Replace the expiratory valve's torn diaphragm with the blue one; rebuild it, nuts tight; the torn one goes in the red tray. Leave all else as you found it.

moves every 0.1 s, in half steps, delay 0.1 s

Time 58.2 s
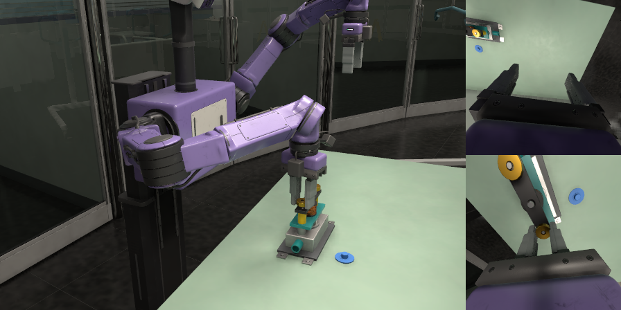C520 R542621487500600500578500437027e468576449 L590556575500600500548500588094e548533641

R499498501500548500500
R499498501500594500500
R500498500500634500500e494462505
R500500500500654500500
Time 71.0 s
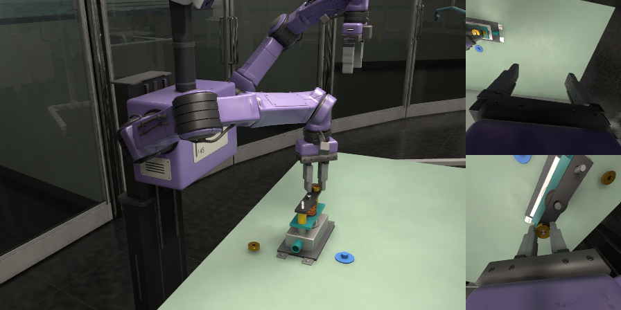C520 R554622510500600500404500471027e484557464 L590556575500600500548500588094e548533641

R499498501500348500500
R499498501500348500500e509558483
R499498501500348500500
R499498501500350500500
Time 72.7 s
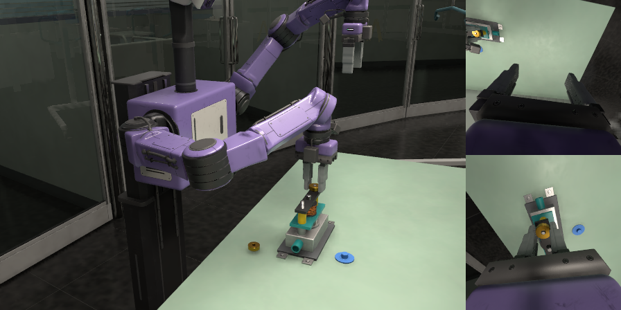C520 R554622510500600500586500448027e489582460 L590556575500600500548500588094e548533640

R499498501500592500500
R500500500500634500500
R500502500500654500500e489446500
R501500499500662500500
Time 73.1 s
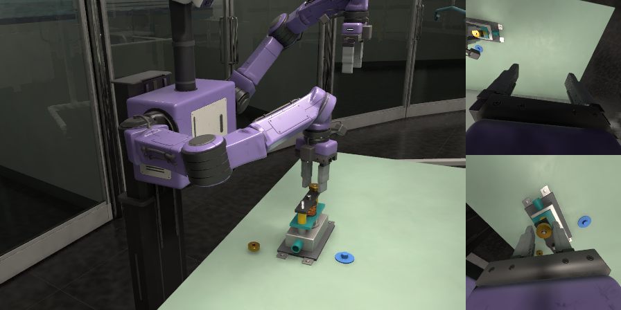C520 R554622511500600500565500424037e488579460 L590556575500600500548500588094e548532641

R501500499500664500500
R499498499500664500500e488442508
R499500499500664500500
R500498500500664500500
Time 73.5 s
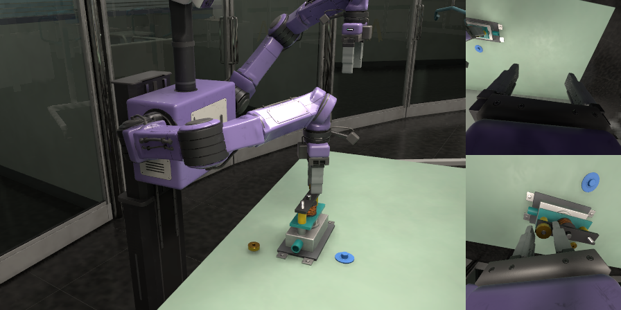C520 R554622511500600500488500401037e487570461 L590556575500600500548500588094e548533641

R500500500500664500500e490444515
R500498500500664500500
R500500500500666500500e490446518
R500498500500666500500
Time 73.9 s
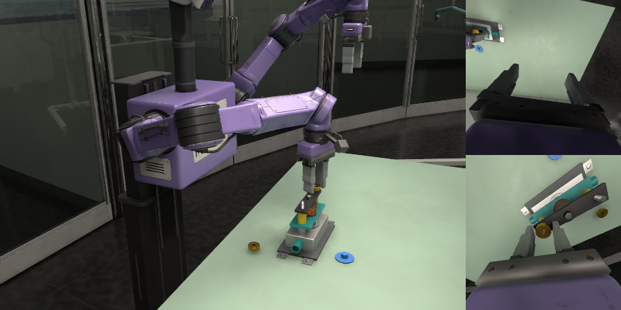C520 R554622511500600500418500443037e485562463 L590556575500600500548500588094e548533641

R500500500500664500500
R499500499500664500500e489442529
R499500499500664500500
R500500500500664500500
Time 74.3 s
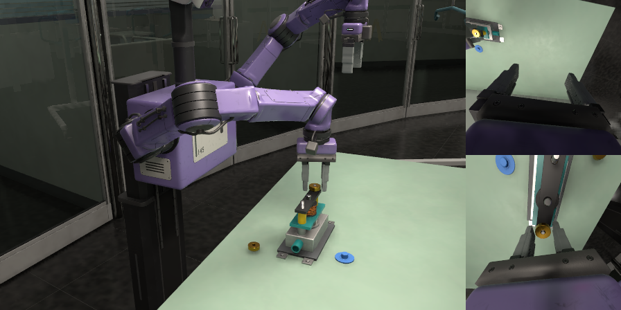C520 R554622511500600500403500523037e484553467 L590556575500600500548500588094e548533641

R501498499500664500500e492442544
R500498500500664500500
R500498500500664500500e490444551
R499500499500664500500
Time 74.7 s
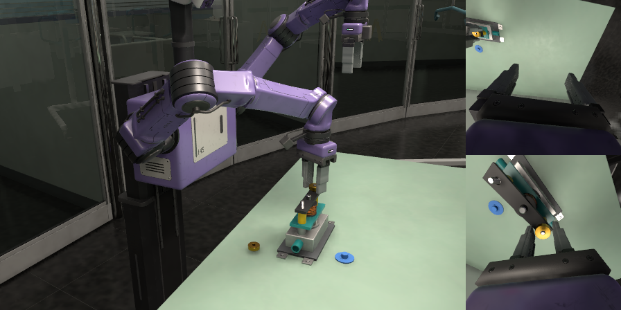C520 R554622511500600500451500587037e482544473 L590556575500600500548500588094e548533641

R499500499500664500500e492446562
R499500499500666500500
R501498499500666500500e495452571
R501498499500664500500
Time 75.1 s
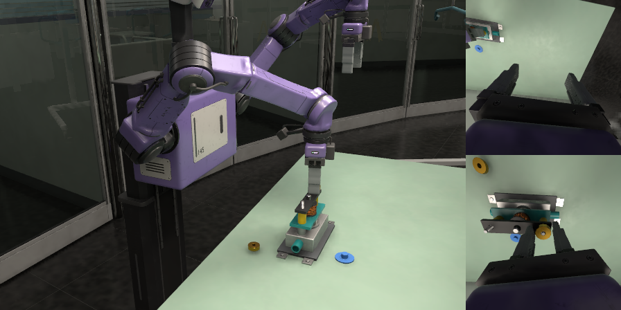C520 R554622511500600500532500595037e481536482 L590556575500600500548500588094e548533641

R501498499500664500500
R500500500500664500500e497464582
R500500500500664500500
R500500500500664500500
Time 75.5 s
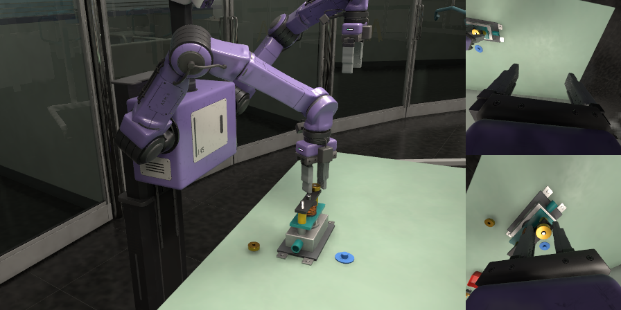C520 R554622511500600500592500539037e481529494 L590556575500600500548500588094e548533641

R501498499500656500500e499480583
R501498499499618499500
R500498497499564499486
R499500499499486499500
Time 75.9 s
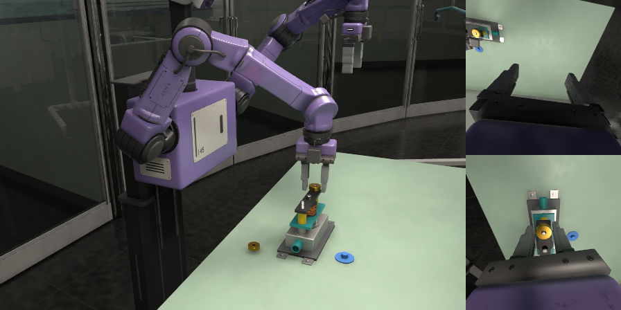C520 R554622511500600500592500461037e481526506 L590556575500600500548500588094e548533641

R497500500500420500500e499508452
R497500500500372500500
R497500500500348500500
R499500499500338500500e503530410
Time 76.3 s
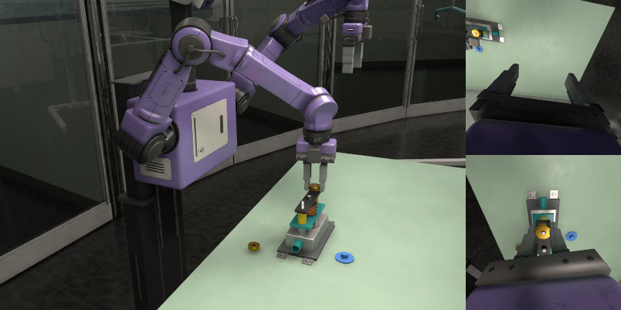C520 R554622511500600500598500479027e480526503 L590556575500600500548500588094e548533641

R499500499500336500500
R500500500501334501500
R500500500501334501500e505548415
R500500500500334500500
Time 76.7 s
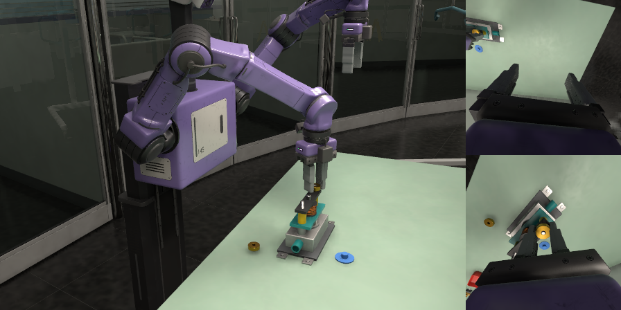C520 R554622511500600500582500557027e481530491 L590556575500600500548500588094e548533641

R500500500500334500500e505556421
R500500500500336500500
R500500500500336500500e508560432
R500500500500336500500
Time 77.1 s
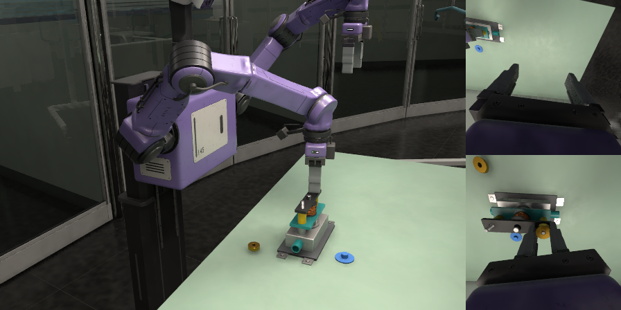C520 R554622510500600500512500599027e481538479 L590556575500600500548500588094e548533641

R499500501500336500500e509564442
R499500501501336501500
R499500501501336501500
R499500501501336501500e508564459
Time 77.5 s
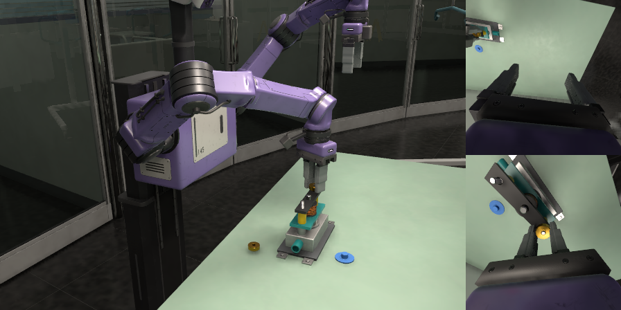C520 R554622510500600499434501575027e483546471 L590556575500600500548500588094e548533641

R499500501501336501500
R499500501500336500500e510566466
R499500501500336500500
R499500501500336500500e511566473
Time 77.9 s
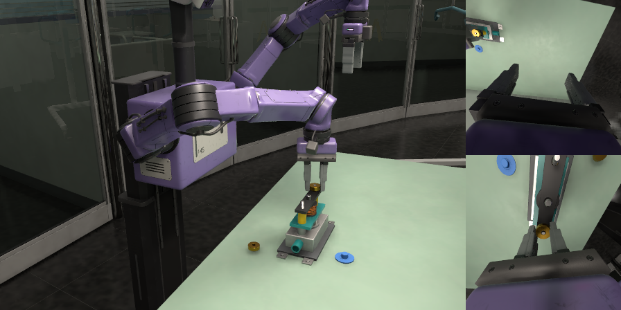C520 R554622510500600499400500502027e484555465 L590556575500600500548500588094e548533641

R499500501500336500500
R499498501500334500500
R499498501501334501500e510560485
R499498501501336501500
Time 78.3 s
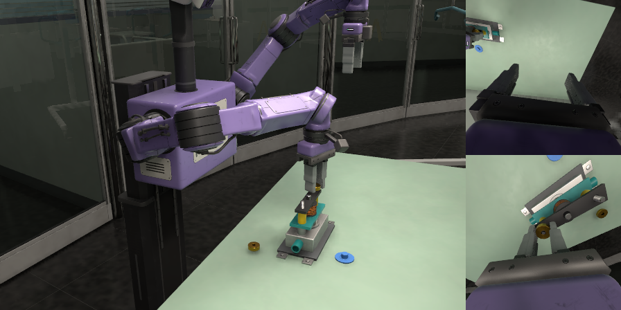C520 R554622510500600499432500427027e485564462 L590556575500600500548500588094e548533641

R499498501500336500500e513566491
R499498501500336500500
R499498501500336500500
R499498501500336500500e507558496
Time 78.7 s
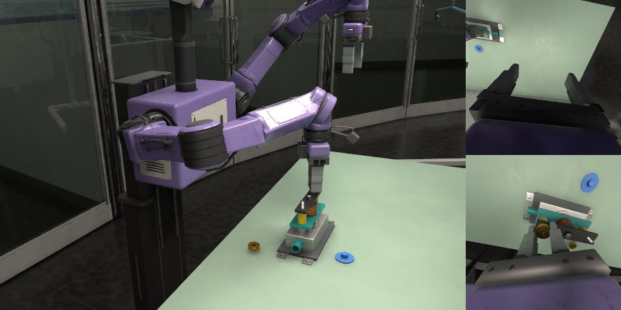C520 R554622510500600500509500400027e487573460 L590557575500600500548500588094e548533641

R499498501500342500500
R497498500500382500500
R497500500500428500500
hold
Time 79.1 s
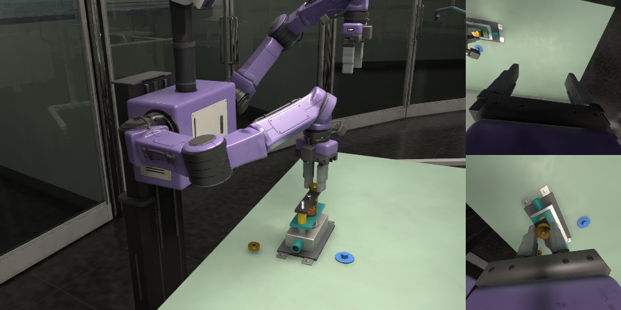C520 R554622511500600500577500437027e488581460 L590556575500600500548500588094e548533641

hold
hold
hold
R499500499500546500510e500492500
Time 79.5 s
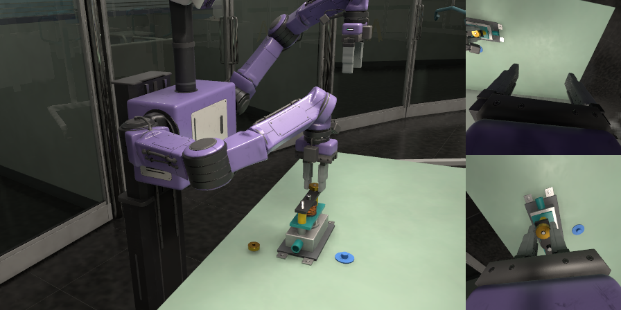C520 R554622511500600500586500448027e489582460 L590556575500600500548500588094e548533640

R497500500500594500500
R497500500500636500500
R500500500501654499500e489444500
R500500500501662499500
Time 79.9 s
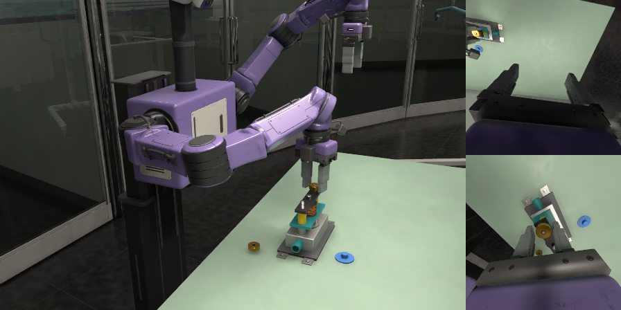C520 R554622511500600500564500424037e488579460 L590556575500600500548500588094e548533641

R500498500501664499500e489444505
R500498500501664501500
R500498500501664501500
R500500500500664500500e491442514
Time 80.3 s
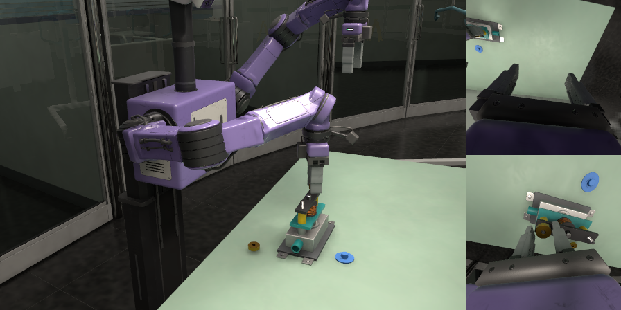C520 R554622511500600500488500401037e486571460 L590556575500600500548500588094e548533641

R500500500500664500500
R500500500500664500500e491446517
R500498500500664500500
R500498500500664500500
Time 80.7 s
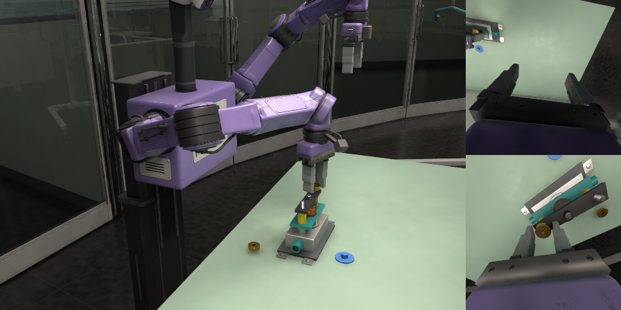C520 R554622511500600500418500443037e485562463 L590556575500600500548500588094e548533641

R500498500500664500500e491440528
R500500500500664500500
R501500499500666500500e490444534
R499500499500666500500
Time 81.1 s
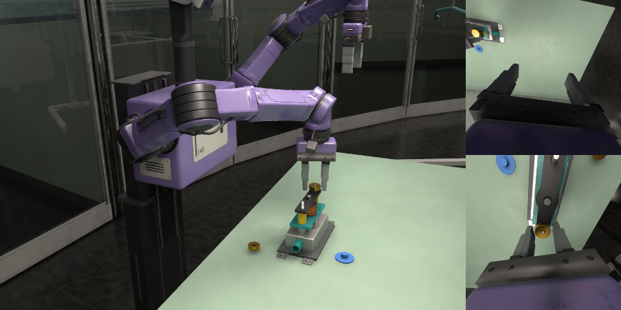C520 R554621511500600500403500522037e484553467 L590556575500600500548500588094e548533641

R500500497500666500500e490442542
R499498499500664500500
R500498500500664500500
R500498500500664500500e491444558
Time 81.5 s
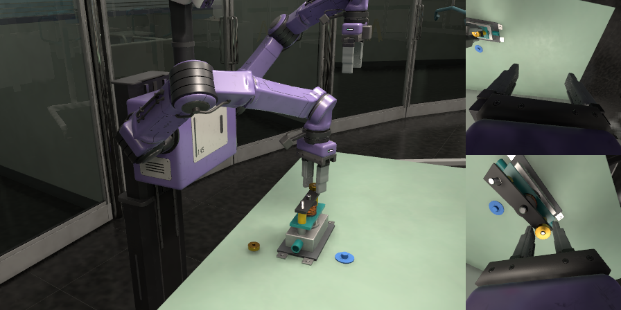C520 R554622511500600500452500588037e482544473 L590556575500600500548500588094e548533641

R500500500500664500500
R501500499500664500500
R501500499500664500500e494452569
R501498499500664500500
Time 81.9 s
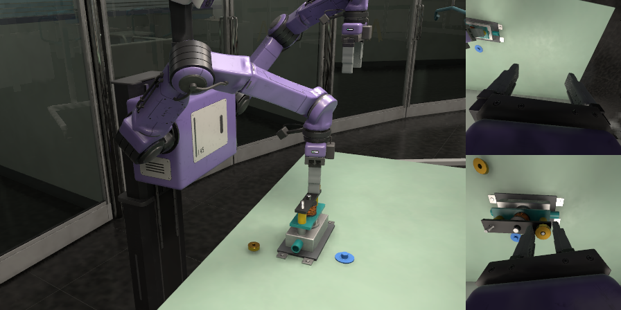C520 R554622511500600500533500594037e481536482 L590556575500600500548500588094e548533641

R500498500500664500500
R499500499500664500500e496464581
R499500499500664500500
R499500499499664499500
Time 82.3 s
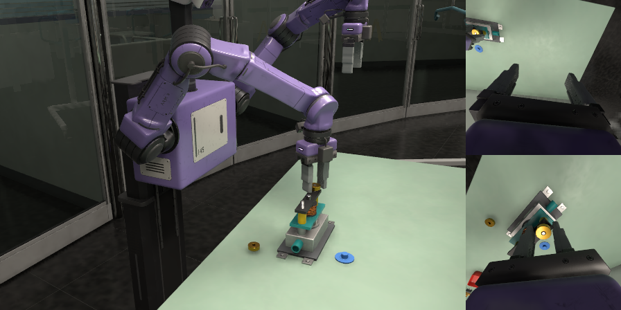C520 R554622511499600500592500539037e481529494 L590556575500600500548500588094e548533641

R501498499499656499500e497480582
R501498499499618499500
R501498499500564500486
R500500500500486500500
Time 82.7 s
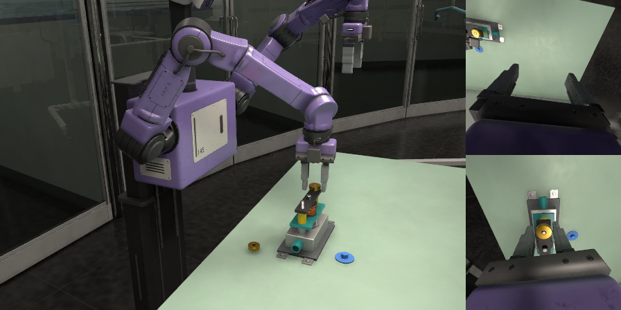C520 R554621511500600500592500461037e481526506 L590556575500600500548500588094e548533641

R497500500500420500500
R497500500500372500500e499514429
R497500500500348500500
R497500500500338500500
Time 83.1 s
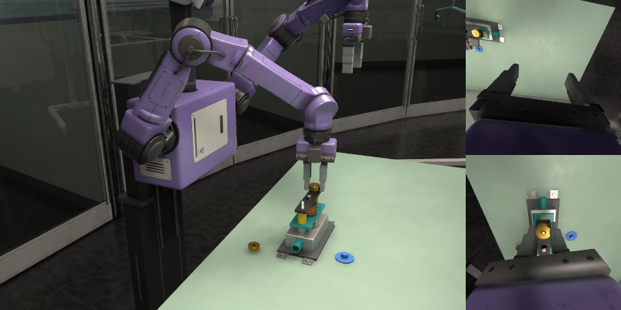C520 R554621511500600500598500479028e480526503 L590556575500600500548500588094e548533641

R500500500501336501500e503536410
R500500500501336501500
R500500500500336500500
R500500500500336500500e505552418
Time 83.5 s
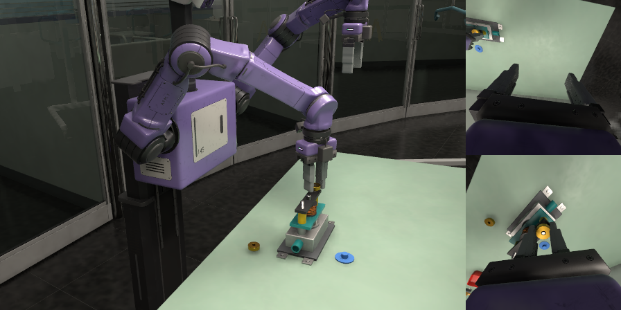C520 R554621511500600500582500558027e481530490 L590556575500600500548500588094e548533641

R500500500501336499500
R500500500500336500500
R500500500501336501500e506560434
R500500500500336500500
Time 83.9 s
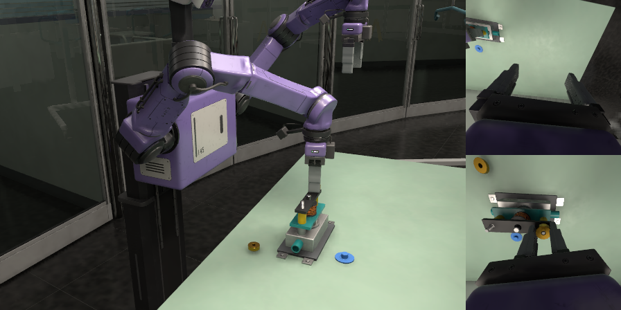C520 R554621510500600499502501600027e482540477 L590556575500600500548500588094e548533641

R501500501500336500500
R501500501503336500500e510564449
R501500501501336501500
R500500503501336501500e511568456
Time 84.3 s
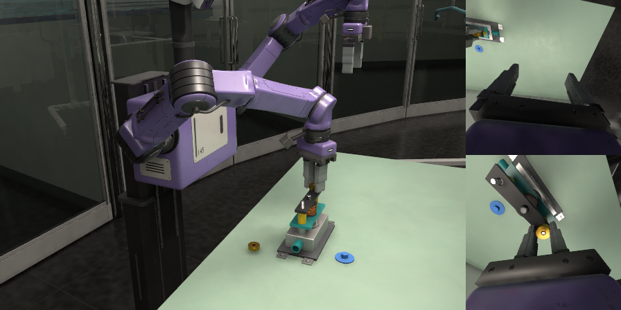C520 R554621510500600499434501575027e482546471 L590556575500600500548500588094e548533641

R500500503500336500500
R500500503500334500500
R500500503500334500500e509562472
R500500503501334501500
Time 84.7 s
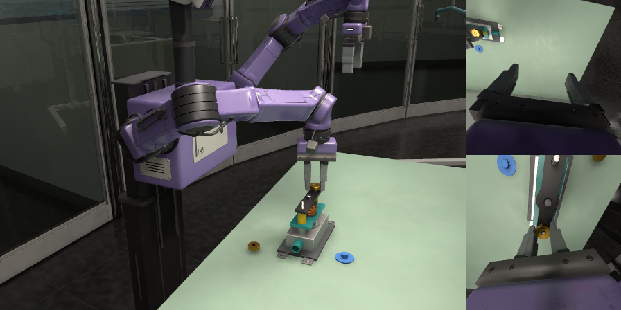C520 R554621510500600499400500502027e484555465 L590556575500600500548500588094e548533641

R499498501501336501500e511568476
R497498503501336501500
R497498503500336500500
R497498503500336500500e510560488
